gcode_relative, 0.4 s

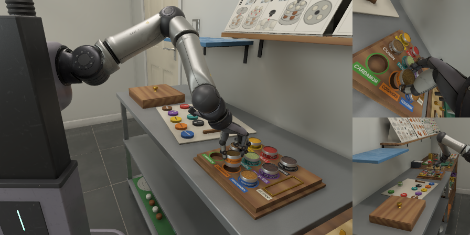R -55 -588 71, -10 -4 -99, 37 -93 0, 40, tips 12 13 104, 20 65 105, 5 65 105, -8 36 47. Base. Camera -619 -427 416, 92 1 -38, 1 -100 0

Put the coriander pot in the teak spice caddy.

G91 G1 X0.4 Y1.0 Z-2.1 A0.0 B0.0 C0.0 S25.1
M100 (thumb) 0.0 -0.9 0.0
